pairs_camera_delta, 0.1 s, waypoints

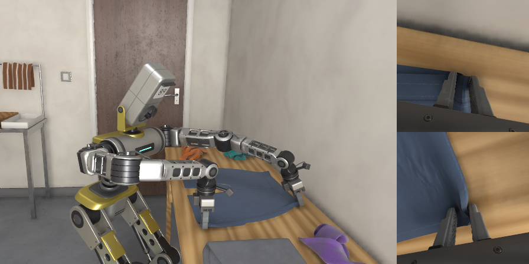R 22 330 1079, -4 97 24, 10 24 -96, 21. L 433 298 1280, 38 88 28, 12 25 -96, 22. Base. Camera 1363, 5 -97 -24

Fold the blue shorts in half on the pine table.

R: position x=+0 y=+3 z=+0 rotation rx=-0.2 ry=-0.1 rz=+0.3 grip=-1 | L: position x=+0 y=+6 z=+1 rotation rx=-0.4 ry=+0.0 rz=-0.1 grip=-1 | base forward=+0 left=+0 turn_left=+0.0
